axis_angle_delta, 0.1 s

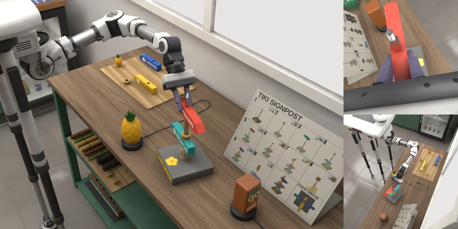R 563 -529 273, -19 -66 -73, -96 27 0, 28. Base. Camera -101 -1319 1035, 48 63 -61, 80 -60 1

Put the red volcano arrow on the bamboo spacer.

position: 0.0 0.0 -5.2; rotation: -0.07 0.96 -0.27 0.1; gripper: 0.0
base: 0.0 0.0 0.0
